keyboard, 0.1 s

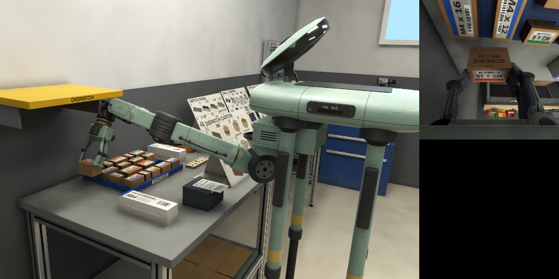R -455 443 1244, -23 85 -48, 91 1 -41, 71. Base. Camera 553, 1 26 97, 100 -4 0

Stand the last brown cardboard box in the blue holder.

> d12 r6 w9 e2 x10
